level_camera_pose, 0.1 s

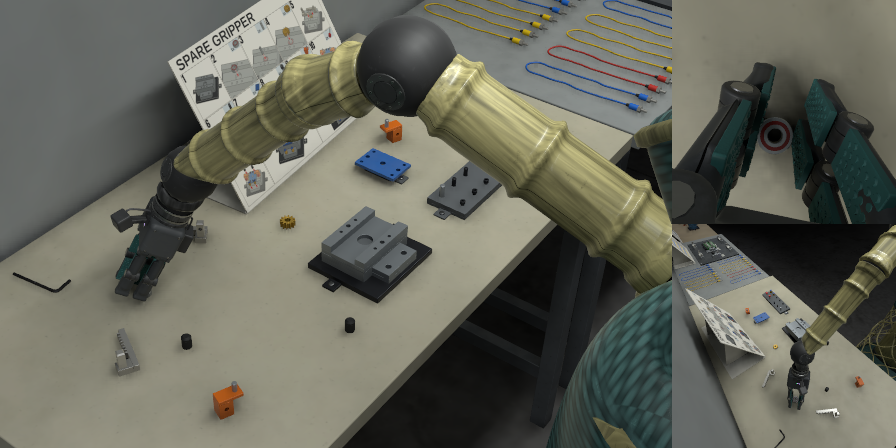R -321 1134 1258, -46 89 -6, -13 0 99, 24. Base. Camera 1164, 0 63 78, 100 0 0
R420784564454589494487500599024 B500500500

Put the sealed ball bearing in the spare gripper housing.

R420781565454589494487500599000
